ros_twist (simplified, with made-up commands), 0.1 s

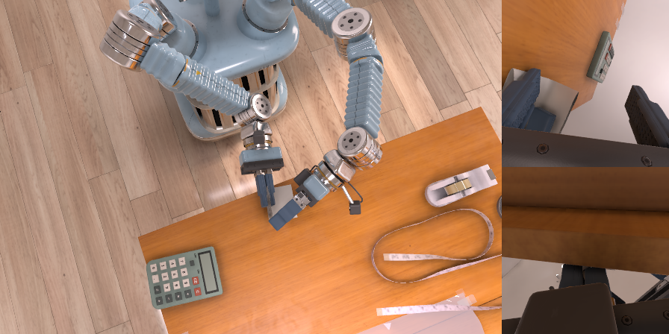R 667 -89 768, 98 -21 -3, 20 96 -17, 6. L 719 -75 808, 31 -86 -40, 15 -38 91, 93. Camera 785 -173 1704, -22 8 -97, 36 93 0

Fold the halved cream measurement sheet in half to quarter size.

right_twist: {linear: {x: 0.008, y: 0.020, z: 0.041}, angular: {x: -0.10, y: 0.04, z: 0.00}}
right_gripper: {position: 0.000}
left_twist: {linear: {x: 0.000, y: 0.000, z: 0.000}, angular: {x: 0.00, y: 0.00, z: 0.00}}
left_gripper: {position: 0.094}
